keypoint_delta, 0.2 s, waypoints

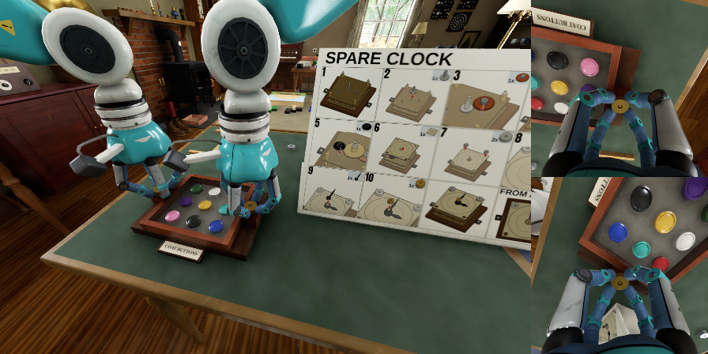R -25 219 210, 0 100 -1, 40 1 92, 20, tips 0 -17 121, 17 0 122, 0 17 122, -16 0 122. L -199 220 256, 0 100 0, -74 0 -67, 21, tips 0 19 121, 17 0 122, 0 -16 121, -17 0 121. Base. Head -10 37. Camera 268, 0 60 80, 100 0 0

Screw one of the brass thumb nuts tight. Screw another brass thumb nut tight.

R500498499506501495493500509t500497500i503500499m500503499r498500500 L500497500502501490497501509t500502500i502500500m500497500r498500500 B500500500
